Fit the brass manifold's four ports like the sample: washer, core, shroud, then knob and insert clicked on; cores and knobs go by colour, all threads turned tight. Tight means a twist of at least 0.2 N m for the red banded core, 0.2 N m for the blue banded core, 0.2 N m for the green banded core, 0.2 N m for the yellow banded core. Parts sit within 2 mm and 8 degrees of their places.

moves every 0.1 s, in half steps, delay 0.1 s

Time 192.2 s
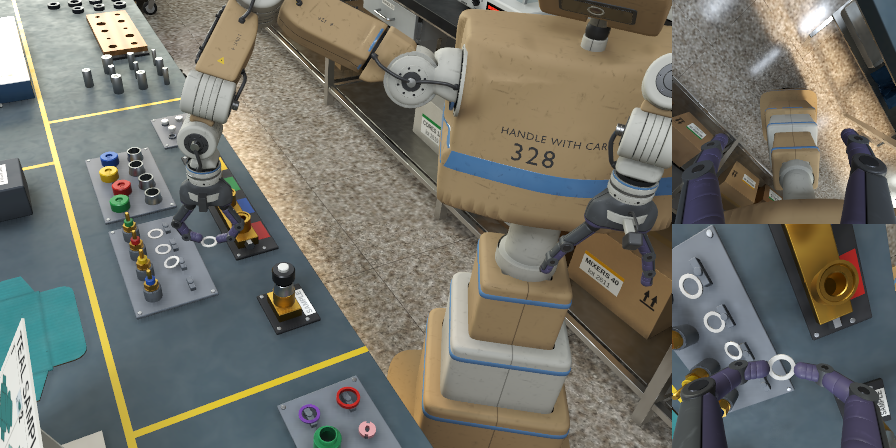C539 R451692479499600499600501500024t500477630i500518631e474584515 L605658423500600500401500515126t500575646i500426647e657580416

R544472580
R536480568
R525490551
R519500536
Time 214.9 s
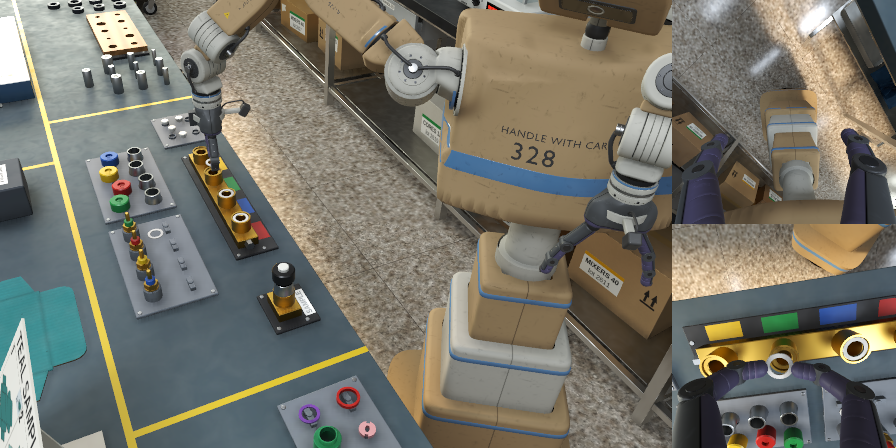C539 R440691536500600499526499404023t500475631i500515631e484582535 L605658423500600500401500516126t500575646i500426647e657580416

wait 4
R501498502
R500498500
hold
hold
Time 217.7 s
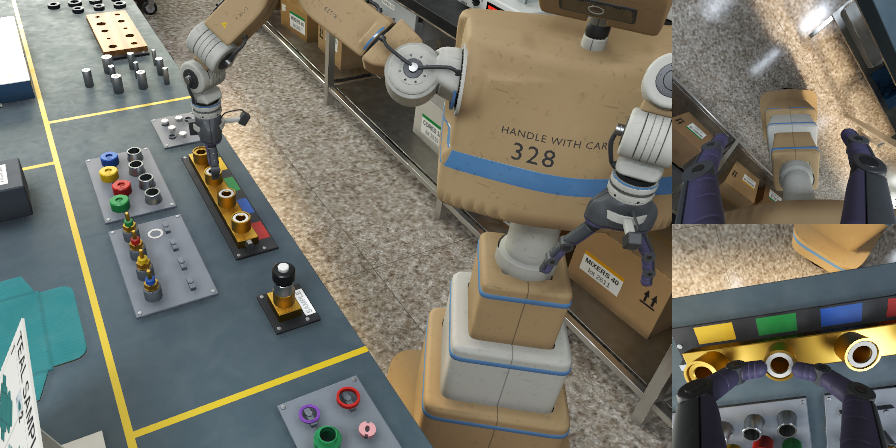C539 R440695535501600500526500404028t500473630i500517631e482585534 L605658423500600500401500516126t500575646i500426647e657580416

Ri500515499
Rt500502499i500504499
Rt500506499i500499500
Rt500507499
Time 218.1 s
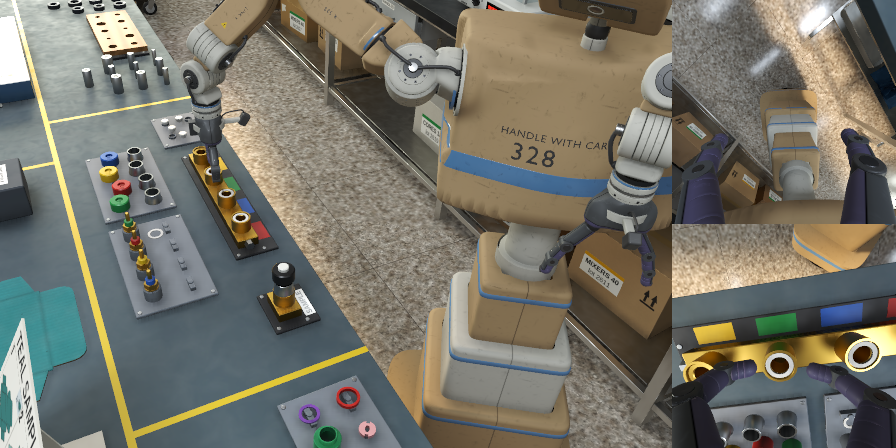C539 R440695535501600500526500404049t500466630i500531630e482585534 L605658423500600500401500516126t500575646i500426647e657580416

R502488503
R502478503i500499500
R497474492
R487478475
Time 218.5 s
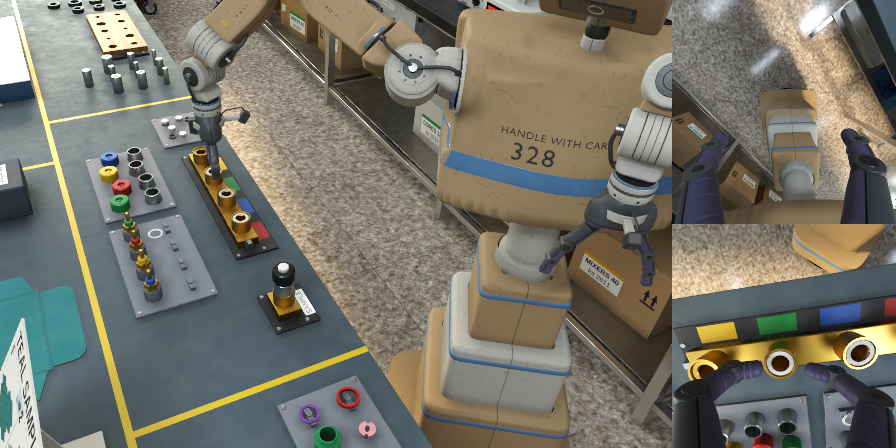C539 R440693535501600500526500404041t500471630i500529631e483582534 L605658423500600500401500516126t500575646i500426647e657580416

R476486458
R466494441
R457500425
R451506417
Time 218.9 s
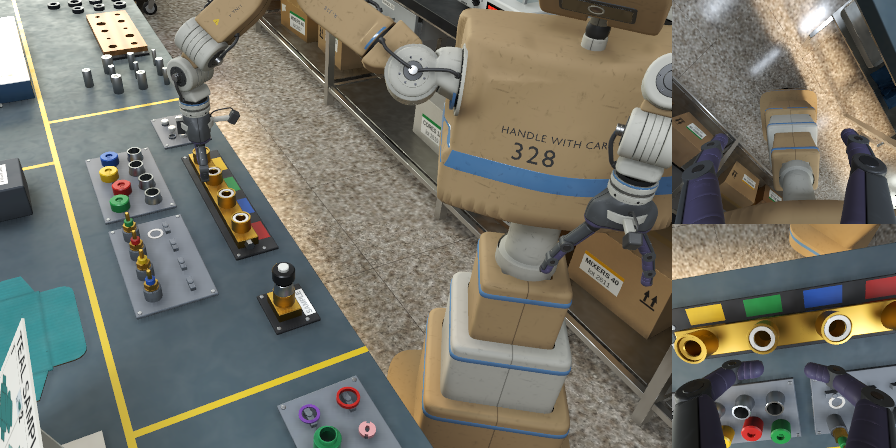C539 R435691526501600500527500404041t500471630i500529631e480583529 L605658423500600500401500515126t500575646i500426647e657580416

R450512412
R450514412
R455516419
R464518435500500503500
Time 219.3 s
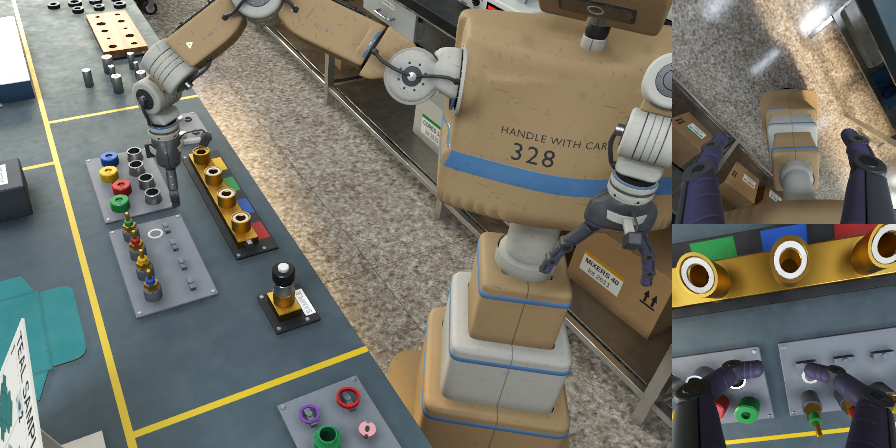C539 R423693506501600500526500404041t500471630i500529631e471592516 L605658423500600500401500516126t500575646i500426647e657580416

R474518455
R484516472
R494514485
R501510494498500501500
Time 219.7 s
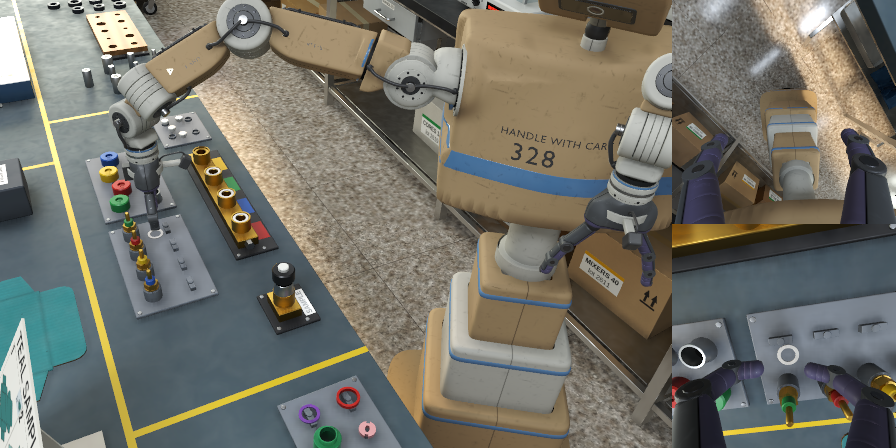C539 R416699495501600501526500403041t500471630i500529631e466602506 L605658423500600500401500516126t500575646i500426647e657580416

R503506500
hold
R504498502
hold
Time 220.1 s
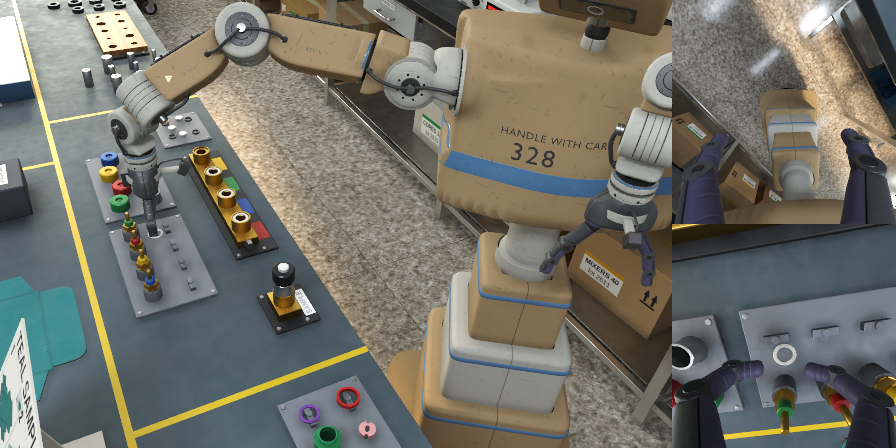C539 R415700494501600500526500403041t500471630i500529631e466604506 L605658423500600500401500516126t500575646i500426647e657580416

hold
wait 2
R506496505
hold
hold
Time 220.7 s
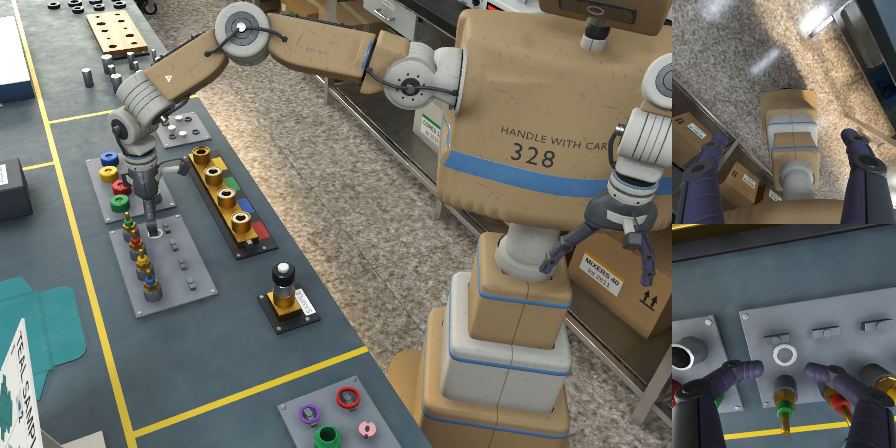C539 R416700495501600500526500403041t500471630i500529631e466603506 L605658423500600500401500516126t500575646i500426647e657580416

hold
R507508502
R508520501
R506524501
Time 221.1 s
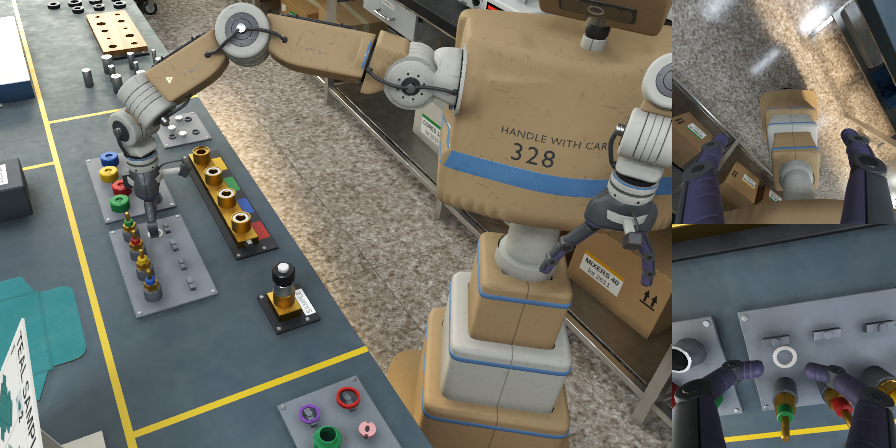C539 R416702494501600500526500403041t500471630i500529631e466604506 L605658423500600500401500516126t500575646i500426647e657580416

R504522502
R505514504
R505506504
hold
